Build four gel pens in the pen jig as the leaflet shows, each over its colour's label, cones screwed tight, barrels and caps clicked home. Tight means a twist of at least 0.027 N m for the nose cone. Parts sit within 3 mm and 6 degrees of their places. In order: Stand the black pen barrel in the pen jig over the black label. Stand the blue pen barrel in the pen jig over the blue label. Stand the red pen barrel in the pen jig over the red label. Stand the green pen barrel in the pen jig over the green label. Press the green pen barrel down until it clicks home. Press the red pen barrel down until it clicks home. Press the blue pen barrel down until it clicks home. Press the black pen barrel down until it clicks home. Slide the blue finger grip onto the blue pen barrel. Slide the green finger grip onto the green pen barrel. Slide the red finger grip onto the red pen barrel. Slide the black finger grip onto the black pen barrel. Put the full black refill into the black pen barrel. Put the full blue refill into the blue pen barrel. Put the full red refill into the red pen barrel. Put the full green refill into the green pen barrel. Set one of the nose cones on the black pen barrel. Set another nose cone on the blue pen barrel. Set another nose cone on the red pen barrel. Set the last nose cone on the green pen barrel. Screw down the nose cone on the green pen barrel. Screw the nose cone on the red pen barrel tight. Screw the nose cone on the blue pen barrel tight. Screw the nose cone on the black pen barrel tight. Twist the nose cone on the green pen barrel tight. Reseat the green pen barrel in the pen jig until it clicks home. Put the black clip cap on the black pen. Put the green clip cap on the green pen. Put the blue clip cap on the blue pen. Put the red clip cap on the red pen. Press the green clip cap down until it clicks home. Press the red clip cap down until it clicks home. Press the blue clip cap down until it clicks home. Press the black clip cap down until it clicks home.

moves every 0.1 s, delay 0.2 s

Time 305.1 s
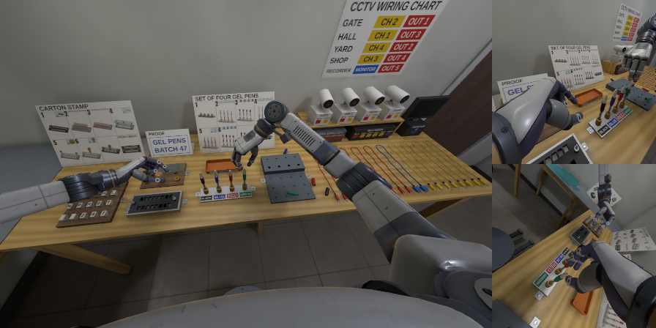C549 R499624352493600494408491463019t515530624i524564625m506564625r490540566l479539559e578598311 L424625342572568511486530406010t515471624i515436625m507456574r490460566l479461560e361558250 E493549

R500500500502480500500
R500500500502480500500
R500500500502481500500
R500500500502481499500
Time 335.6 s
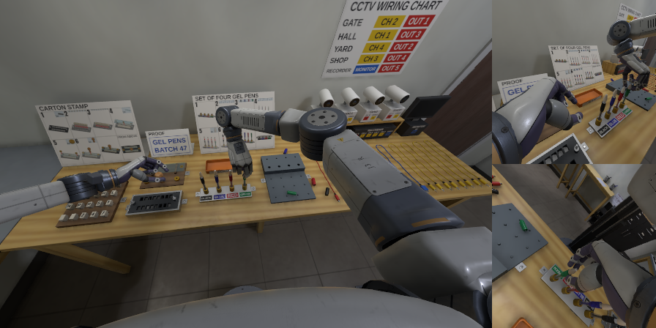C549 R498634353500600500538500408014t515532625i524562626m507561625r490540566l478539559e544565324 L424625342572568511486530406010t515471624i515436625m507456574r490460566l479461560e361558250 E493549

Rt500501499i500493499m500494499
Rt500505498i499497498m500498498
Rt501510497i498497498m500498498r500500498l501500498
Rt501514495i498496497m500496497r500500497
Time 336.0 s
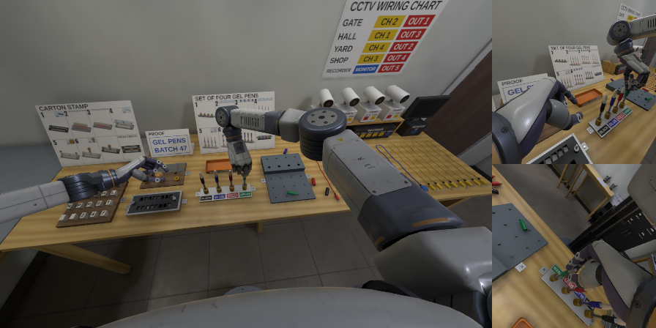C549 R498634353500600500538500408004t515536625i525554627m506556626r490540566l478539559e543565324 L424625342572568511486530406010t515471624i515436625m507456574r490460566l479461560e361558250 E493549

R500500500500505500500i498494498r500500497l501500497
R500500500500524501500t501511496m499494497r500500497
R501500500500545501500r500500497l500500498
R502500500500556500500r500500497l500500498e545504502
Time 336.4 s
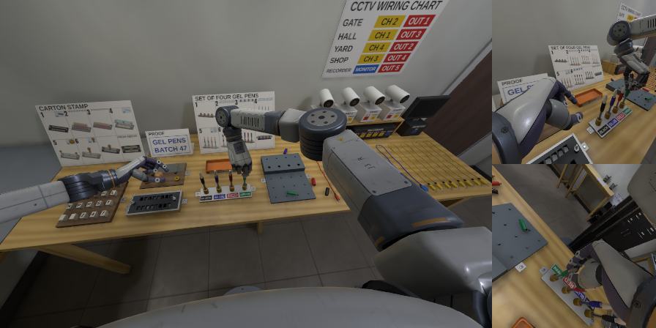C549 R498634352500600500536500407003t515538624i524555625m507557625r490540563l479539557e544565324 L424625342572568511486530406010t515471624i515436625m507456574r490460566l479461560e361558249 E493549

R501500500500558500500
R501500500500557501500r500501497l500501498e559499495
R501500500500557501500
R501499500500557501500r500501498l500501498e558493488
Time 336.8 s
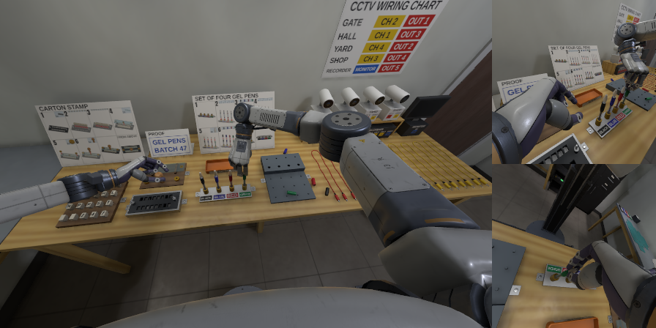C549 R498634353501600500459501409002t515539624i524555626m505557625r490540560l479540554e566567324 L424625342572568511486530406010t515471624i515436625m507456574r490460566l479461560e361558249 E493549

R500500500500556501500
R500500500501553501500r499501498l500501498e544483486
R500499500501550501500e531472490
R500499500501541501500
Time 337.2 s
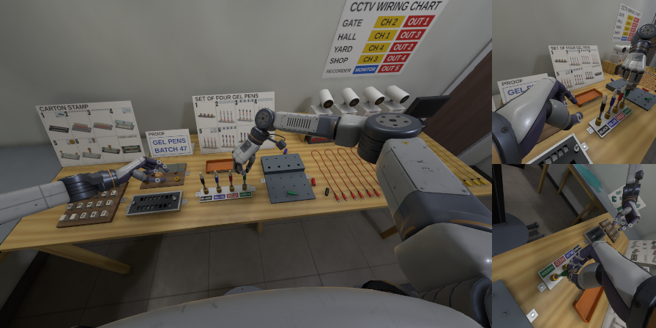C549 R499635352501600500406501465002t515539624i524555626m505557625r490541557l478541552e586564319 L424625342572568511486530406010t515471624i515436625m507456574r490460566l479461560e361558250 E493549

R499499500500531501500e504468498
R499500500500523501500
R499500501500521500500t501508498i499495498m501496499r500501500
R500499500500521500500t501507498m501497499
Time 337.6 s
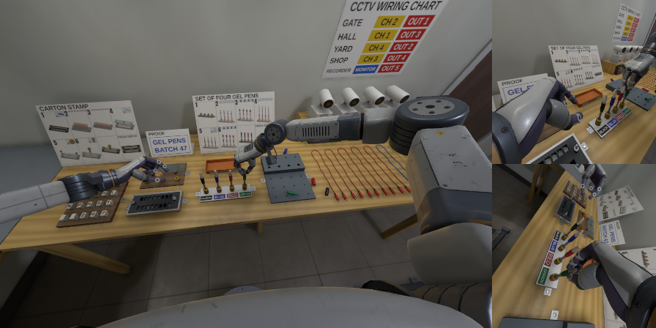C549 R499634352500600500402500517002t515538624i524555626m505556625r490542556l478542551e590551318 L424625342572568511486530406010t515471624i515436625m507456574r490460566l479461560e361558250 E493549

R500499500500521500500e488474501
R500500499499522500500e501496499
R500500499499524500500e510521499
R500500500500525500500e515533498
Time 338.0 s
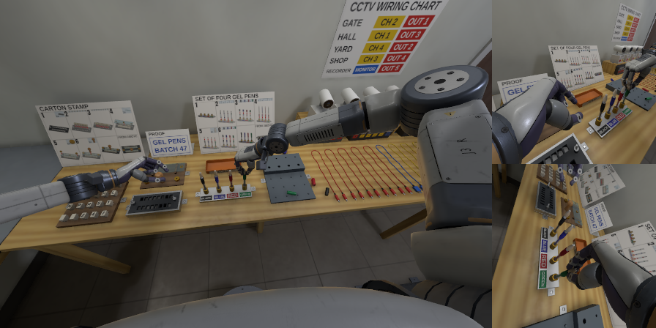C549 R499634352500600500411500545003t515538624i524555626m507557625r490543556l478542551e587543318 L424625342572568511486530406010t515471624i515436625m507456574r490460566l479461560e361558250 E493549

R500500501501525500500t502509497m499495497e512537498
R500500501500532500500
R500500500500544500500m500495498
R499499500500553500500t502510497i499494498
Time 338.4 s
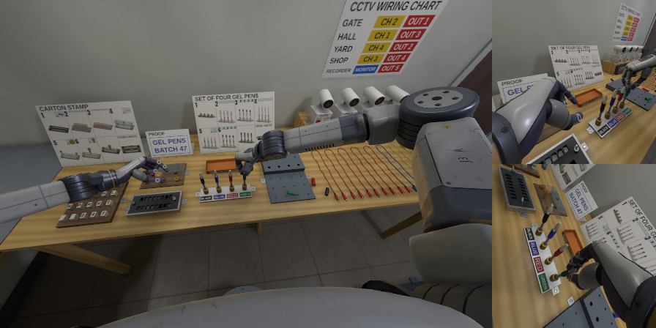C549 R499634352500600500428500569003t514538624i524555625m506557625r490543556l478542551e590553317 L424625342572568511486530406010t515471624i515436625m507456574r490460566l479461560e361558249 E493549

R499500501501557500500i498494498e460516514
R499500501500558500500t501511497
R499500500500557499500e449510512
R499500500499557499500t502512496e449509509
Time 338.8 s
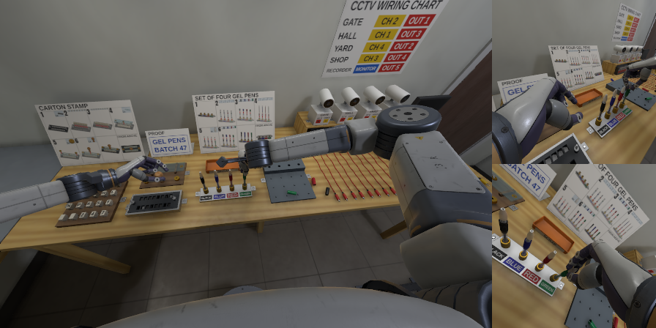C549 R499634352499600500498500600003t515538624i524554626m507557625r490543556l478542551e578563322 L424624342572568511486530406010t515471624i515436625m507456574r490460566l479461560e361557249 E493549

R499500500500558499500e450507506
R500500500500546499500e462503503
R500499500499524499500
hold
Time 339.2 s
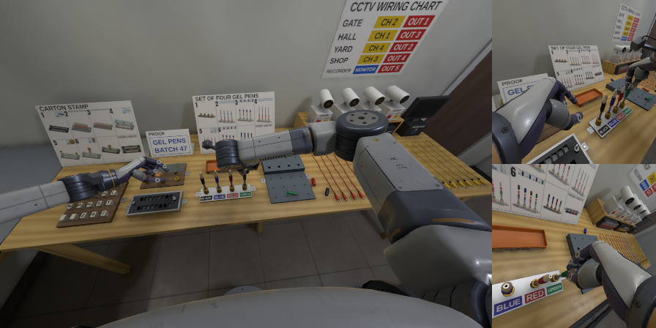C549 R498635352499600501570500571003t515538624i523554626m507557626r490543556l478542551e560567325 L424625342572568511486530406010t515471624i515436625m507456574r490460566l479461560e361558250 E493549

Rm499494497
hold
hold
hold
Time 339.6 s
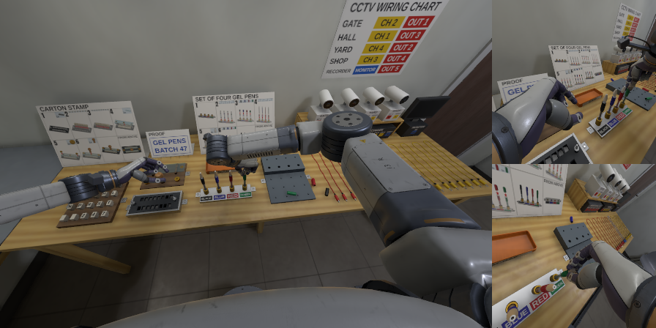C549 R498635352500600500578500562003t515538624i523555626m506557626r490543556l478542551e558567325 L424626342572568511486530406010t515471624i515436625m507456574r490460566l479461560e361558250 E493549

hold
Rt501506498i500497499m500497499
Rt500499500i500499500m501500500
Rt500498500i500502500m500502500
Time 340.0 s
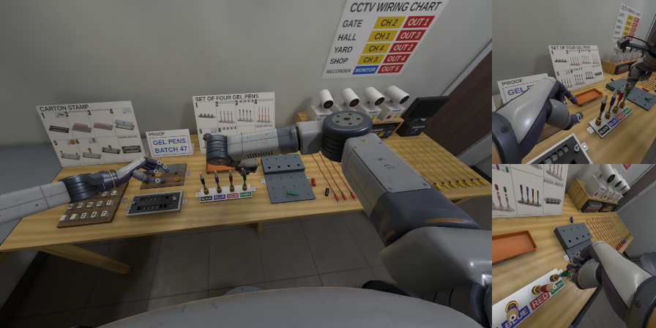C549 R498635352500600500578500563003t515538624i524555626m506557625r490543556l478542551e558567325 L424626342572568511486530406010t515471624i515436625m507456574r490460566l479461560e361558250 E493549

Rt500496500i500504500m500505500
Rt500494500i501510500m499507500r500499502l500499501
Rt501495500i500508500m500504500r500497503l501497503
Rt501498500i499504500r500498506l501498505
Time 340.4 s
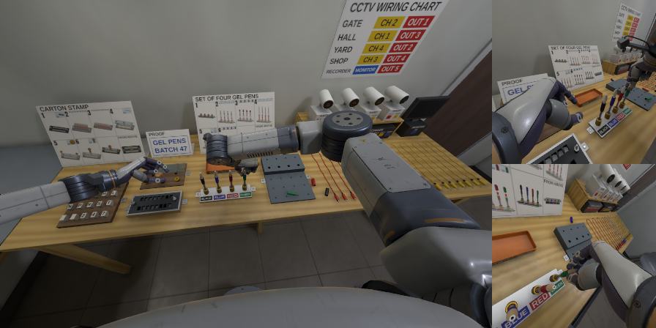C549 R498635352500600500578500562010t514534625i524558626m506560625r490543556l478542551e558567325 L424625342572568511486530406010t515471624i515436625m507456574r490460566l479461560e361558250 E493549

Ri499500500r500499504
R500501500500488500500r500500503l500500502e507492501
R500501500500467500500r500500502l500501503
R501500500501450500500r500500502
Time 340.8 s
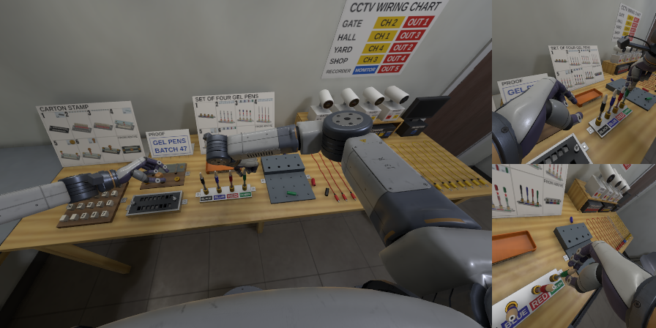C549 R498635352500600500578500562018t515531625i523564626m506563625r490540561l479539556e558567325 L424625342572568511486530406010t515471624i515436625m507456574r490460566l479461560e361558250 E493549

R502499499501444500500i500499500r500500502l500500502e545480495
R502499499500442500500r500500502
R501500500500442500500r500500502l501500501e548485489
R501500500500442500500l501500501
